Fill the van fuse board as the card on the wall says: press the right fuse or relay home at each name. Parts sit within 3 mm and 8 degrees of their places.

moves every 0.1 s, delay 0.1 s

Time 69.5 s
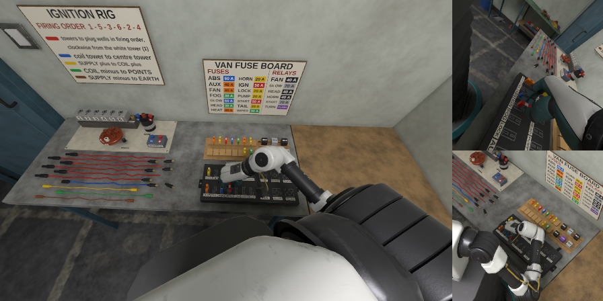C554 R504660322496600500400496505004t514537624i524556625m505556625r490543556l478541551e582618267 E475555

R499506500
R500506500
R500506500
hold
hold
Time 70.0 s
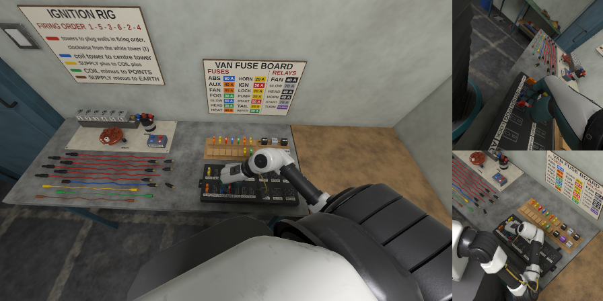C554 R504662322496600500400496505004t514538624i524556625m505556625r490543556l478541551e581618267 E475555

R499501500t500509497i499495498m500495498
R499500500t500501500i500499500m500499500
R499499500t500498500i500502500m500502500
Rt500496500i500504500m500504500
R499500500i500504500m500504500
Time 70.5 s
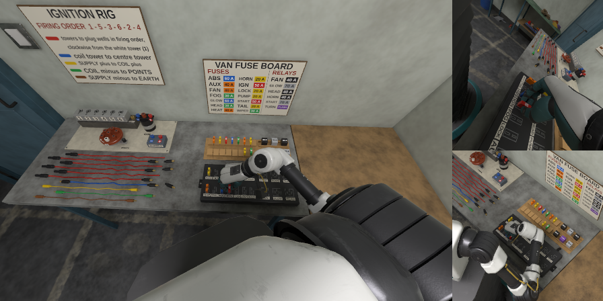C554 R504662322496600500400496505009t514535624i524558625m505558625r490543556l478541551e581618267 E475555

R498498500
R498490500500500499500m500502500r500499502l500499502
R499483500500500498500
R505485500500500497500t501500500i500501500r501497503l501498503
R510491500500500497500t501499500r500499505l501498503
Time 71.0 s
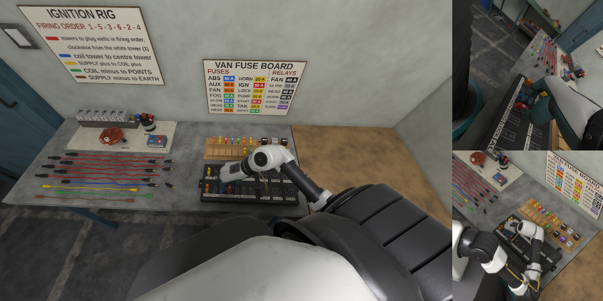C554 R505658322498600500400498505014t514533624i524561625m505562625r490541558l478540553e583617269 E475555

R509499499500500498500m501500500l501499505
R505503499r500500503
R502506500r500500502
R500507500r500500502l500500502
R499509500r500500502
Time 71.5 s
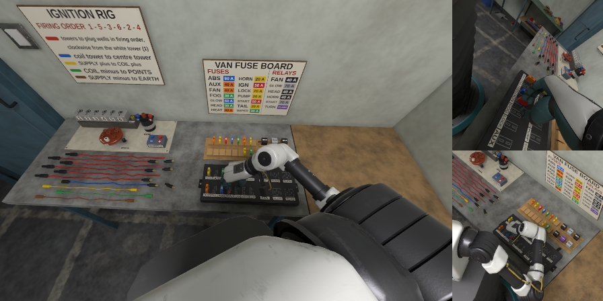C554 R507659322499600500400499505014t515532624i524561625m506561625r490540563l479539558e585615269 E475555

R500512500r500500502
R501515501m500503501r500500502
R501516501i501504502m500504502
R501513501i501505502m500504502
Rm500505502
